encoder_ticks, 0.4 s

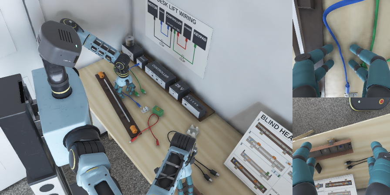R joints -21 96 24 131 97 -89 -47, 353 -320 193, 0 0 -100, 0 100 0, 112, tips 19 -66 131, 19 66 131, -19 66 131, -19 -66 131. L joints 94 79 -124 117 -104 63 51, 370 344 15, 0 0 -100, 98 18 0, 31, tips 19 24 131, 19 -23 131, -19 -23 131, -19 24 131. Torso joints 660. Base. Camera 64 -739 1142, 26 64 -72, 93 -37 0
1810,3145,2325,3535,3147,1040,1514,112,19,-66,131,19,66,131,-19,66,131,-19,-66,131,3120,2946,639,3379,866,2766,2632,31,19,24,131,19,-23,131,-19,-23,131,-19,24,131,660,0,0,2048

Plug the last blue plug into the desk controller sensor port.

1810,3143,2325,3536,3146,1039,1514,112,19,-66,131,19,66,131,-19,66,131,-19,-66,131,3161,2984,674,3416,895,2837,2616,29,19,22,131,19,-23,131,-19,-23,131,-19,22,131,660,0,0,2048
